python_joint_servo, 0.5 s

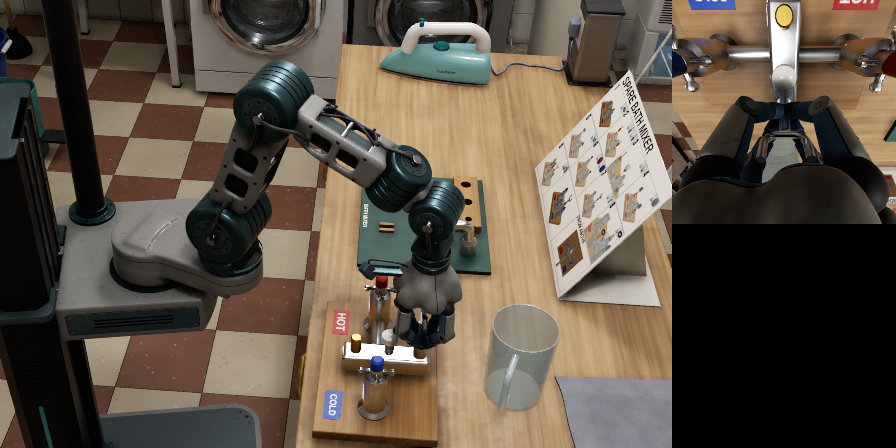R joints 32 -2 11 110 0 59 -63, 503 -261 102, 0 0 -100, 84 55 0, 6, tips 0 -12 157, 12 0 157, 0 14 156, -13 0 156. Torso joints 579. Base. Camera 188 -1316 1221, 12 77 -63, 99 -13 3
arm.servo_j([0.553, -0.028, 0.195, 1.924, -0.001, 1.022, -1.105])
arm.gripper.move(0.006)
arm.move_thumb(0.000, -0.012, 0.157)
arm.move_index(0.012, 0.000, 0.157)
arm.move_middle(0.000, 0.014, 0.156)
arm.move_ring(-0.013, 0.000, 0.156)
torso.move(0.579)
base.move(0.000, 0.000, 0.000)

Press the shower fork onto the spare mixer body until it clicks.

arm.servo_j([0.552, -0.028, 0.233, 1.941, -0.005, 0.974, -1.104])
arm.gripper.move(0.000)
arm.move_thumb(0.000, 0.021, 0.132)
arm.move_index(-0.033, -0.001, 0.114)
arm.move_middle(0.001, -0.031, 0.116)
arm.move_ring(0.032, -0.001, 0.115)
torso.move(0.578)
base.move(0.000, 0.000, 0.001)
